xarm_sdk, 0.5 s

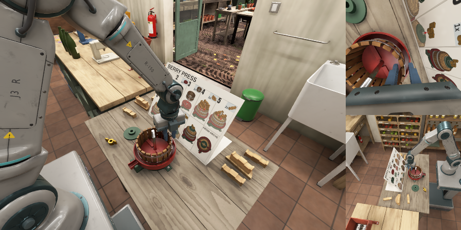R 482 39 93, 0 0 -100, 96 -30 0, 24. Base. Camera 222 -280 582, 49 56 -67, 76 -65 0
arm.set_servo_cartesian([482.4, 38.9, 92.8, -179.9, 0.1, 72.8])
arm.set_gripper_position(189)
base.move(0.0, 0.0, 0.0)

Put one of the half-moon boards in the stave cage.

arm.set_servo_cartesian([486.2, 22.3, 129.8, -179.9, 0.1, 73.8])
